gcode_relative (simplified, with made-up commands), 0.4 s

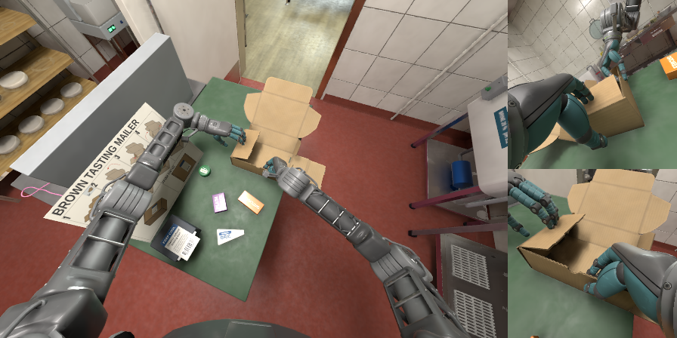R 503 -24 906, 0 45 -89, 97 -21 -11, 0, tips 18 39 124, 25 52 124, 4 52 123, -12 51 120. L 612 123 941, -1 -46 -89, 6 89 -46, 75, tips 15 -2 124, 21 -91 125, 4 -92 125, -13 -93 122. Base. Head 5 66. Camera 219 4 1567, 41 3 -91, 8 -100 0

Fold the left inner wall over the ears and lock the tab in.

T1 G91 G1 X-1.3 Y0.1 Z21.1 A0.0 B0.0 C0.0 S21.2
T1 M100 (thumb) -0.6 -28.3 4.5
T1 M100 (index) 4.1 21.4 3.1
T1 M100 (middle) 0.0 16.4 2.1
T1 M100 (ring) 0.1 13.7 1.2
T2 G91 G1 X0.0 Y0.0 Z0.0 A0.0 B0.0 C0.0 S73.1
T2 M100 (middle) 0.0 1.2 -0.4
